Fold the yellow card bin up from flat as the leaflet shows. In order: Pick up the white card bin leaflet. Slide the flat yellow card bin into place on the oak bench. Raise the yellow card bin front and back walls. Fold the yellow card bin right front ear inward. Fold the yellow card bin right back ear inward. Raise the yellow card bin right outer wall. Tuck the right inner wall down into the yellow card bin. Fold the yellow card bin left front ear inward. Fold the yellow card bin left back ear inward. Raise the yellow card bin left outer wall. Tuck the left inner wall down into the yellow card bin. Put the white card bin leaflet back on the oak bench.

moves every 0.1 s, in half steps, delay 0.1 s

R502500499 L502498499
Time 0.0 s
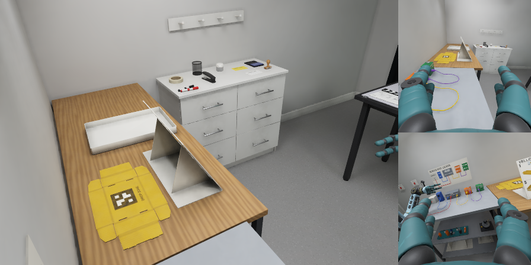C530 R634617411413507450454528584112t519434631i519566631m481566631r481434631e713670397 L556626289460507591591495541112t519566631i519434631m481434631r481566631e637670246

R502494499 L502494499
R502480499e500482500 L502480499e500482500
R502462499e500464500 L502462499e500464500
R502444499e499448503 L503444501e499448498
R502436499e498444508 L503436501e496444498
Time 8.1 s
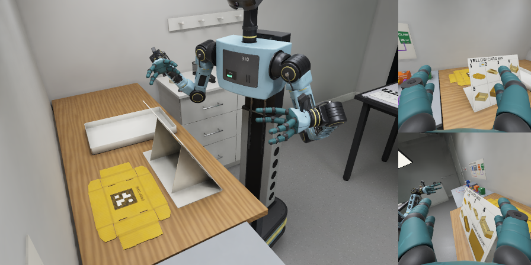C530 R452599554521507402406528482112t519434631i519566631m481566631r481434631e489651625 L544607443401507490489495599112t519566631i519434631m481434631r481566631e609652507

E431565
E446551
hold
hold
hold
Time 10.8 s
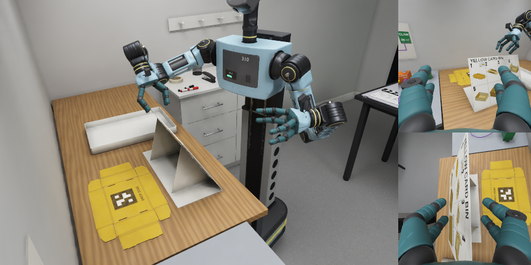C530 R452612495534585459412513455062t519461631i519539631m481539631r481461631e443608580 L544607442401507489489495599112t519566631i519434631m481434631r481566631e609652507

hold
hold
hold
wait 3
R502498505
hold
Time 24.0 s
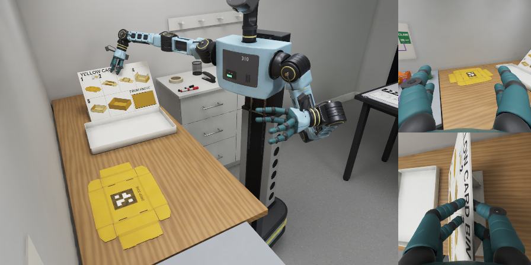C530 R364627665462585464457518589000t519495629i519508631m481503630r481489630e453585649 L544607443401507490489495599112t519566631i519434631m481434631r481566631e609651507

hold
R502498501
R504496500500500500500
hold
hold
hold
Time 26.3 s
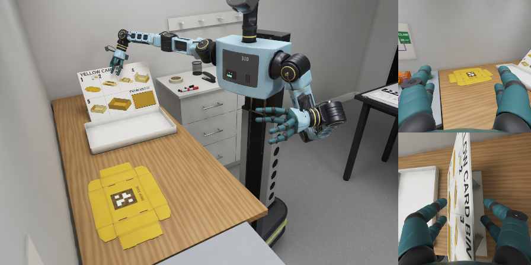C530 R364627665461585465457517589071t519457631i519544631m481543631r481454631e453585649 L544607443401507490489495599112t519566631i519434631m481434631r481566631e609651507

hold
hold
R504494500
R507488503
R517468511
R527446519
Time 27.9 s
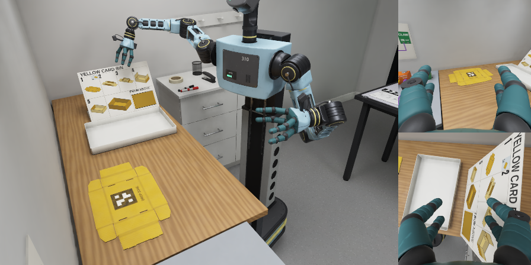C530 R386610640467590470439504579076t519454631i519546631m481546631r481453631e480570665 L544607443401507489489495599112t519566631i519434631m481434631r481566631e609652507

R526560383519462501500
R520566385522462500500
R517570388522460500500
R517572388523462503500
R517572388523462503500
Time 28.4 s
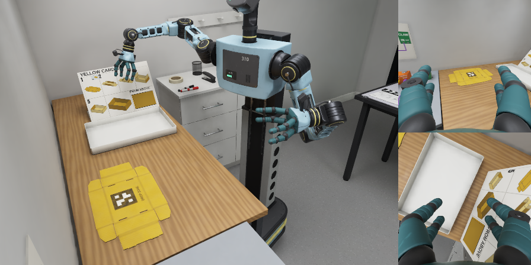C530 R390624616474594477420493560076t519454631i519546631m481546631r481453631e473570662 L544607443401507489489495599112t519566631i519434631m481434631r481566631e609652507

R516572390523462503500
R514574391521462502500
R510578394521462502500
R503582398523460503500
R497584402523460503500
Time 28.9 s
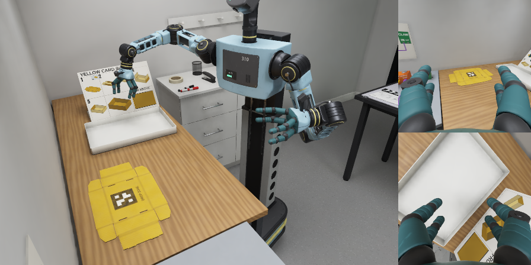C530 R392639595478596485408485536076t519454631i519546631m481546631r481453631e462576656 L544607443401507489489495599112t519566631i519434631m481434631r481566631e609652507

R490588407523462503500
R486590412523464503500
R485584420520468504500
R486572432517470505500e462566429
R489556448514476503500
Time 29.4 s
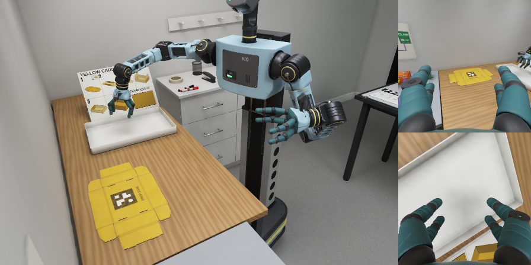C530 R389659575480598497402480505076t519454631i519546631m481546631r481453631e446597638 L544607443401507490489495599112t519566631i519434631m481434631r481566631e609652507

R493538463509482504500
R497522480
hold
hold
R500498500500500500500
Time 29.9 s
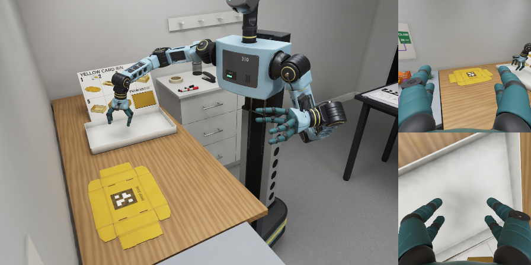C530 R388664570479598499402479497076t519454631i519546631m481546631r481453631e443601633 L544607443401507490489495599112t519566631i519434631m481434631r481566631e609652507

hold
hold
R502498501
Rt500496500i500504500m500504500r500497500
Rt500483498i500517498m500517498r500483498
Rt500469493i500532493m500531493r500469493
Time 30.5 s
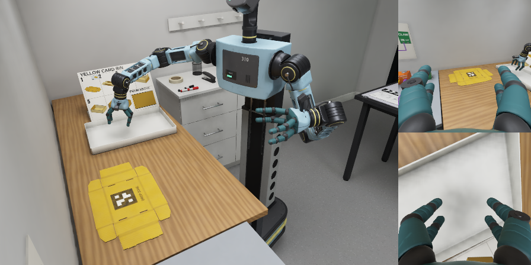C530 R387664570479598499402479497081t519451631i519548631m481548631r481452631e443601633 L544607443401507490489495599112t519566631i519434631m481434631r481566631e609652507

Rt500460484i500540485m500540485r500460485
Rt500470485i500534483m500534483r500466483
Rt500482487
Rt500493494
hold
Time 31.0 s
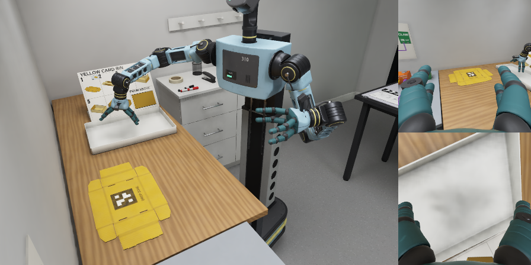C530 R387664570479598499402479497112t519408615i519593615m481592615r481408615e443601633 L544607443401507490489495599112t519566631i519434631m481434631r481566631e609652507

hold
B500500505
B500500517
B500500533
B500500548
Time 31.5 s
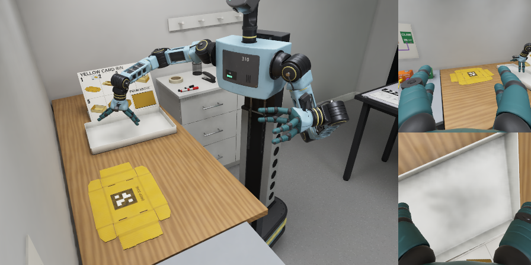C530 R388664563480598498402479492112t519407614i519595613m481594613r481406613e441601627 L550607442401507485485495599112t519566631i519434631m481434631r481566631e612652509

B500500561
B500500569
B500500573
B500500572
B500500567
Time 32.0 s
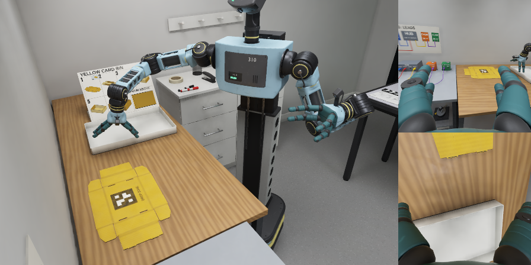C530 R395664523481598494407479469112t519407614i519595613m481594613r481406613e431601598 L581607444408507462462495592112t519566631i519434631m481434631r481566631e626652524

B500500557
B500500543
B500500527
hold
hold
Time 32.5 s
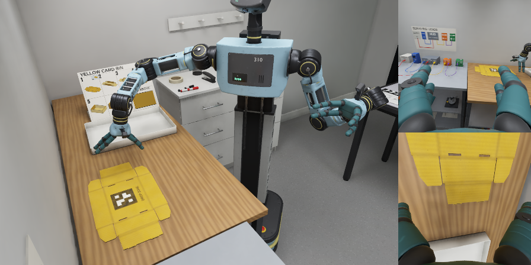C530 R404664501481598491412479457112t519407614i519595613m481594613r481406613e429601581 L599607448414507450450495586112t519566631i519434631m481434631r481566631e632652533

hold
hold
hold
R494510497501500496500t500502502i500497502m500498502r500502502
R486524494504500490500
R476542487509500483500t500507506i500491508m500490508r500510508
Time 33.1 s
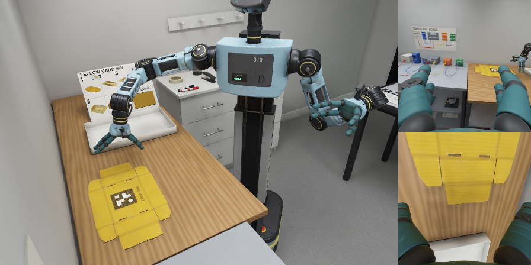C530 R403665501483598491412481457112t519407614i519593614m481593614r481406614e430602579 L598607448414507450450495586112t519566631i519434631m481434631r481566631e632652533

R471554484510500479500t500501500i500499500m500499501r500501501
R471562484512500478500t500505504i500491507m500491507r500509507
R473564487510500482500t500500499i500500499m500500499r500500499
R480560491507500487500t500503503i500498502m500496503r500502502
R489554497504500493500t500509505i500490506m500488507r500510506
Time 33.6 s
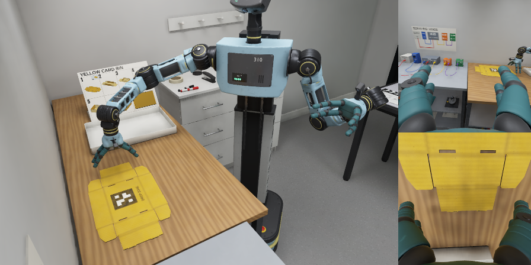C530 R397677498498600499410498456112t519412618i519587619m481587619r481413619e433609565 L598607448414507450450495586112t519566631i519434631m481434631r481566631e632652533

R496542499t500499499i500502498m500502498r500498498
R499532501
R501518501
Rr500497497
R501502501
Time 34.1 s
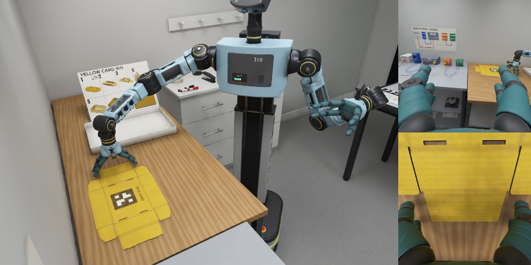C530 R396685498500600500410500456112t519412618i519588618m481587618r481412618e435612562 L598607448414507450450495586112t519566631i519434631m481434631r481566631e632652533

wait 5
R500498503
hold
hold
hold
Rt500507504i500494504m500494504r500507504
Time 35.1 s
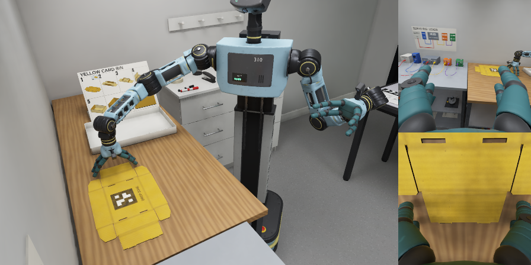C530 R396685498500600500410500456112t519412617i519589617m481588617r481411617e435612562 L598607448414507450450495586112t519566631i519434631m481434631r481566631e632652533

Rt500513508i500488508m500487508r500513508
Rt500512508i500488508r500513508
Rt500511507i500490506m500490506r500511507
Rt500506504i500492505m500493504r500506504
Rt500502501i500496502m500497502r500502502
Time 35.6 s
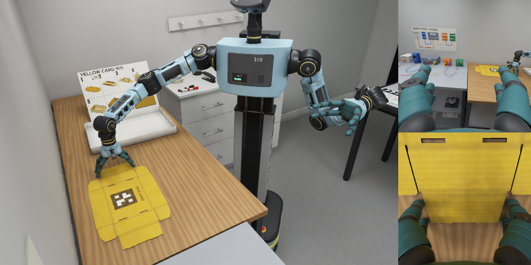C530 R396685498500600500410500456112t519426627i519576626m481575626r481425626e435612562 L598607448414507450450495586112t519566631i519434631m481434631r481566631e632652533

R500500500t500507503i500489505m500491504r500508504
Rt500508503i500488505m500491504r500509504
R504500501500502500500
R518502510500506500500i500491504m500494502r500506502
R536504520500512500500m500495502
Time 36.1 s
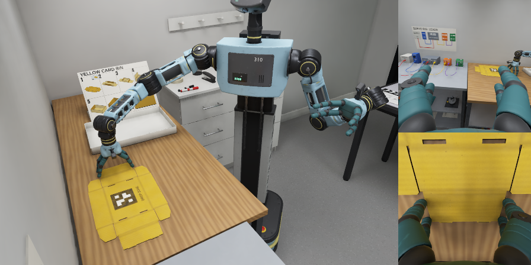C530 R396685498500600500410500457112t519429628i519572628m481571628r481430628e434612562 L598607448414507450450495586112t519566631i519434631m481434631r481566631e632652533

R566504536500522500500i500490504
R594504548500530500500m500494503
R612504555501536499500r500503501
R621506556500538497500t500505502i500490504m500492503r500505502
R622506551501538496500t500508504i500488505m500490505r500508504
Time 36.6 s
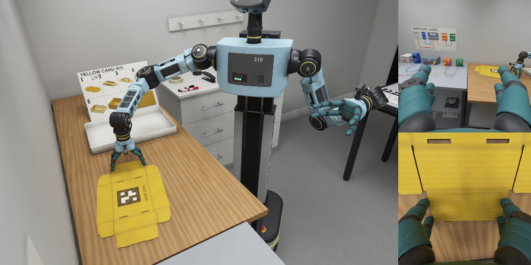C530 R414684506498600499403498477112t519433630i519568630m481568629r481434630e431608578 L598607448413507450450495586112t519566631i519434631m481434631r481566631e632652533

R622508549501538496500t500499500i500498501m500497501r500500501
R624508544501538496500t500506501i500492502m500493503r500504502
R625510543501538496500t500503500i500494501m500495501r500501500
R625510537501538496500t500493497i500505498m500505498r500492497
R625510534503538497500t500500501i500497501m500498501r500498499
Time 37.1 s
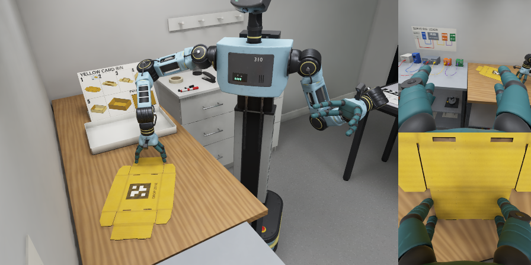C530 R439684514499600499400499504112t519437631i519566630m481567630r481438632e430604586 L598607448414507450450495586112t519566631i519434631m481434631r481566631e632652533

R625510529501538499500t500492497i500505498m500504498r500491496
R625508526500538497500
R624508522500538497500r500494498
R621506519500538497500
R620504515500538497500t500501501i500496502m500496502r500501501
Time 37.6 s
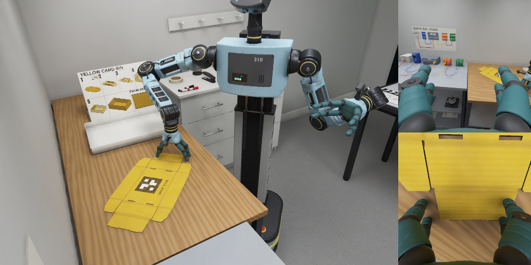C530 R464684518499600500405499531112t519429628i519573627m481573627r481429628e432609585 L598607448414507450450495586112t519566631i519434631m481434631r481566631e632652533

R619504510500538497500t500505502i500490504m500490504r500508503
R617504506500538497500t500508504i500485506m500485506r500513505
R616504505500538497500t500506502i500487505m500487505r500510504
R615506500500538497500t500501501i500493503m500493503r500504501
R612510497501538499500t500497499i500498501m500499501r500497499
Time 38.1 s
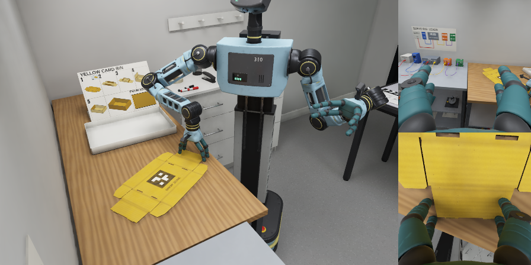C530 R487684519499600500417499556112t519436631i519565630m481565630r481440632e437622576 L598607448414507450450495586112t519566631i519434631m481434631r481566631e632652533

R609512495503536500500t500496499i500501500m500501500r500494498
R603514497504534504500t500496499i500501500m500501500r500494498
R586512508503524503500i500501500m500501500r500494498
R570512521t500495498i500503499m500503499r500493498
R483498500500496500500t499496498i500503499m500503499r500495498
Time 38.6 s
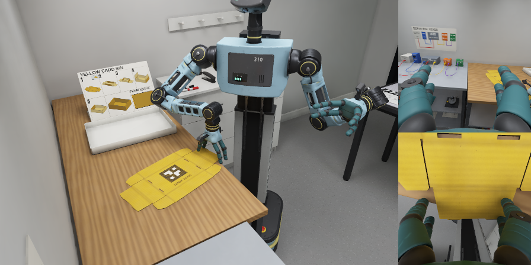C530 R506685519497600502430497572112t519429629i519572628m481572628r481432630e448635565 L598607448414507450450495586112t519566631i519434631m481434631r481566631e632652533

Rt499498498i500501499m500501499
R456494489t500500499m500499500
Ri500499500m500499500
Rt500501501
R514502506t500501501
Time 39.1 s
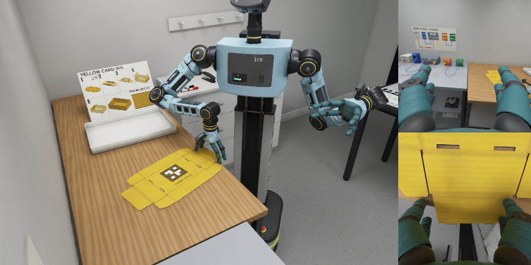C530 R501684518497600502428497569112t519428627i519572627m481572628r481429628e445632567 L598607448414507450450495586112t519566631i519434631m481434631r481566631e632652533

R548506521501504499500
R573510532501506499500m500499500
R562510529
hold
R510502507i500498501
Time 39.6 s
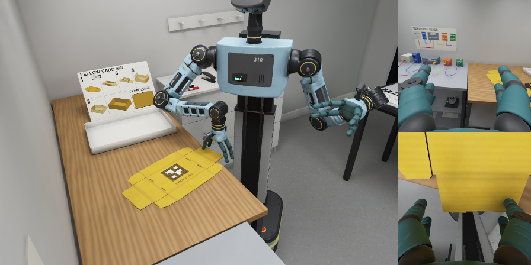C530 R511685522497600502430497571112t519428628i519574627m481571628r481429628e451637565 L599607448414507450450495586112t519566631i519434631m481434631r481566631e632652533

Ri500497502
Ri500496502
Rt500503502i500495503r500502502
R500494503t500513503i500486505m500491504r500512503
R499482501r500513503e492492494
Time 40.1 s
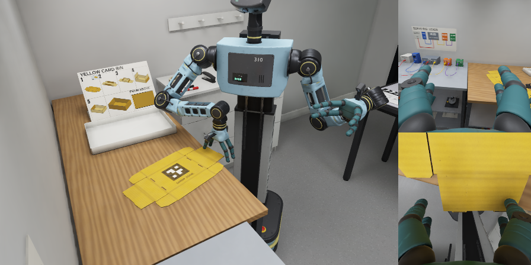C530 R512685522497600503430496571112t519432630i519574627m481570628r481431630e451637564 L598607448414507450450495586112t519566631i519434631m481434631r481566631e632652533

R492452494497500494500t500510501m500491503r500512501e478474486
R480420483494496491500t500512500i500491502m500486501r500512500e466458483
R465400467490492487500t500512500i500487501m500488500r500511500
R453398454489490483500t500507500i500488500m500489500r500510500
R439406442488488479500t500505500i500489500m500496500r500505500
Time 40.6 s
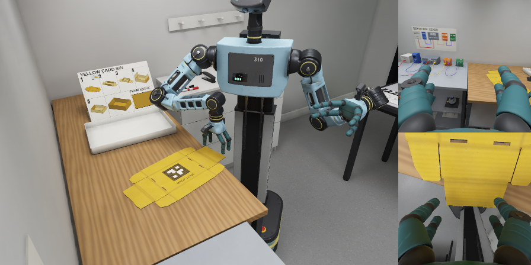C530 R507670517504600498428504569087t519451631i519554631m481552631r481450631e444629562 L598607448414507450450495586112t519566631i519434631m481434631r481566631e632652533

R429416432486486477500i500496500m500496500r500504500
R423424427485484479500i500496500m500496500r500502500
R422428422483484477500i500497500m500496500
R426434427485486479500t500503500i500495500m500496500r500505500
R433444434486488480500t499500500i500498500m500498500r500501500
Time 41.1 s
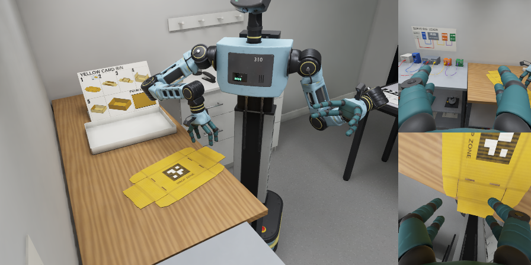C530 R492654502521597489423523559077t519454631i519547631m481547631r481454631e436618567 L598607448414507450450495586112t519566631i519434631m481434631r481566631e632652533

R446454447488490484500t500499500
R460466461490492487500r500498500
R473478476
hold
hold
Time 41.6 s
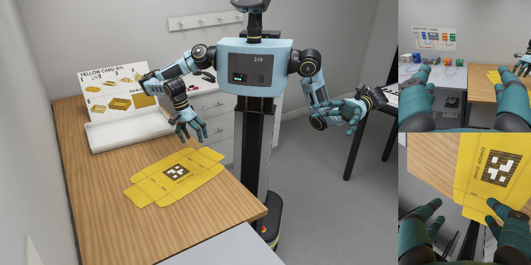C530 R484647494530594485422533553076t519453631i519546631m481547631r481454631e434615568 L598607448414507450450495586112t519566631i519434631m481434631r481566631e632652533

R500498500
R501498501
hold
B500500498
B500500489
B500500474
B500500457
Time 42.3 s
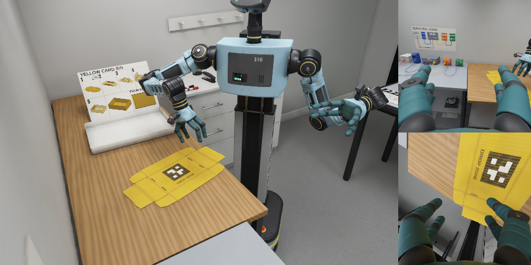C530 R483647495529594484423533555076t519453631i519546631m481547631r481454631e434615572 L596607447413507452452495587112t519566631i519434631m481434631r481566631e631652531

B500500444
B500500434
B500500428
B500500426
B500500429
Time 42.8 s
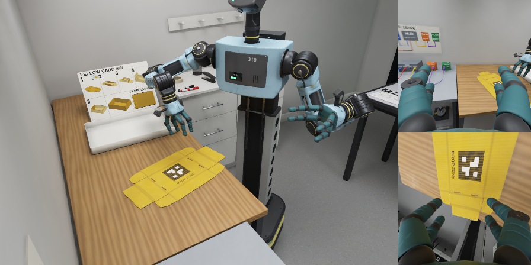C530 R467647513525594478437533570076t519453631i519546631m481547631r481454631e437615600 L567607442404507472472495596112t519566631i519434631m481434631r481566631e619652515

B500500437
B500500449
B500500463
B500500480
hold
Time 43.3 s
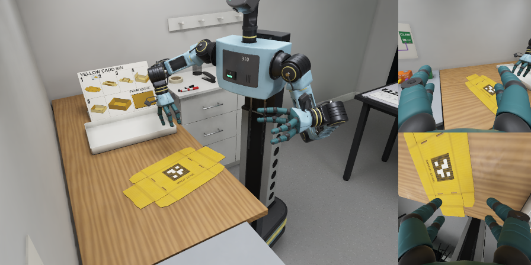C530 R457647531521594474451533581076t519453631i519546631m481547631r481454631e443615620 L543607443401507490490495599112t519566631i519434631m481434631r481566631e609652506

hold
hold
hold
hold
hold
R506500500499500497500
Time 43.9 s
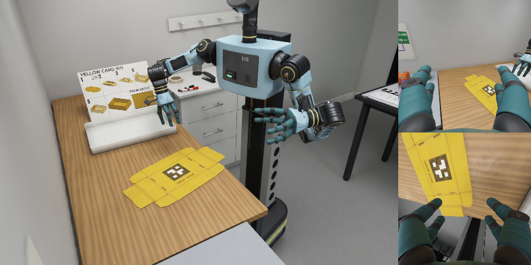C530 R457647531520594474451533581076t519453631i519546631m481547631r481454631e443615620 L543607443401507491490495599112t519566631i519434631m481434631r481566631e609652506

R518500498497500490500
R534498494495500479500
R550496492494500466500
R568490486493502452500e506514500
R582482483491504441500e507516503
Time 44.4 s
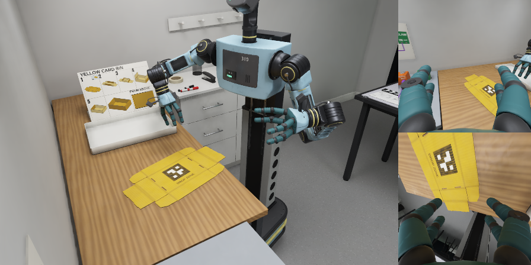C530 R465646530536589471458543580076t519453631i519546631m481547631r481454631e444617620 L543607443401507491490495599112t519566631i519434631m481434631r481566631e609652506

R592466478490508427500e511520504
R596450475489514414500e515526506
R592430469489520401500e519530507
R577410463492526389500e522532511
R551392458495532380500e526536510
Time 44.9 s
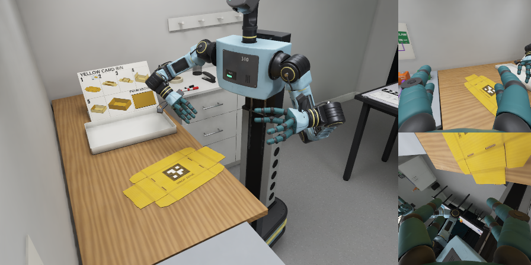C530 R485635523576551459500563578077t519453631i519546631m481546631r481454631e447621621 L543607443401507491490495599112t519566631i519434631m481434631r481566631e609652506

R515380450500540369500e529538514
R472380446507548361500e532540517
R423390440515554353500e536542518
R371412434523562343500e542544519
R321440426535570333500e546546514
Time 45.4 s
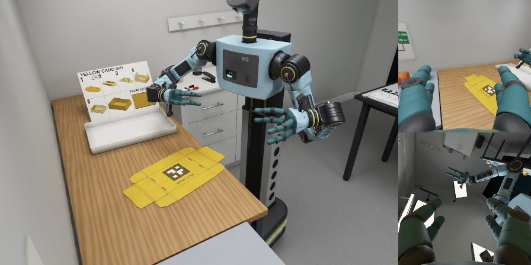C530 R478609511569475432573520566077t519453631i519546631m481546631r481453631e453629623 L543607443401507491490495599112t519566631i519434631m481434631r481566631e609652506

R296472424545572331500e546548507
R296504433552566334500
R318538448555554337500
R343570467554544334500
R370600481551534325500
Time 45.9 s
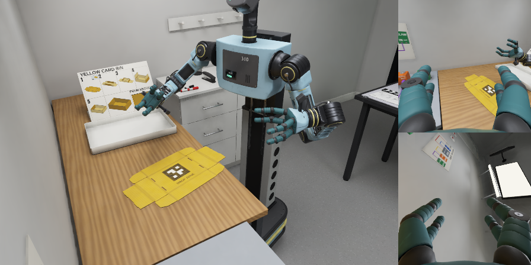C530 R436609497489470405551416520077t519453631i519546631m481546631r481453631e460637623 L543607443401507491490495599112t519566631i519434631m481434631r481566631e609652506

R399624495545530314500e534540462
R434636504539530307500e527534453
R471638514537532306500e523530447
R506628522536534308500e518524443
R530614529537538317500e508514441
